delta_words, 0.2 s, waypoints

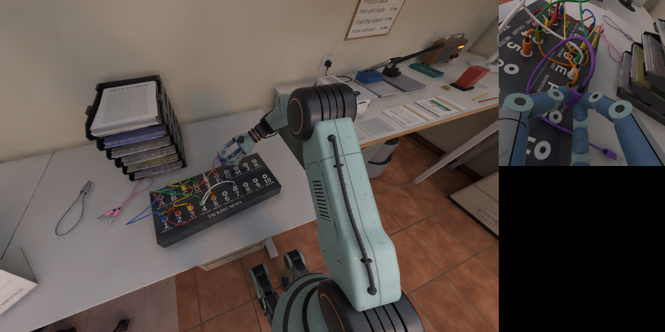R -109 532 451, -79 46 -40, -44 2 90, 6, tips 0 -22 146, 3 2 146, -7 2 147. Base. Camera 1393, 0 79 62, 100 0 0

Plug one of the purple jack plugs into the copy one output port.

R down 14 tipaway 0 open 8t500513493i483490487m521490485 B500500500
